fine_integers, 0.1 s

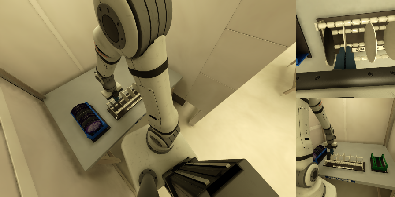R 402 139 119, 0 0 -100, 32 -95 0, 0. Camera -14 118 682, 48 -25 -84, -46 -89 0
40178,13936,11892,30983,5114,-55,38

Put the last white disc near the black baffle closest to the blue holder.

40185,13940,11874,30983,5114,-56,1039
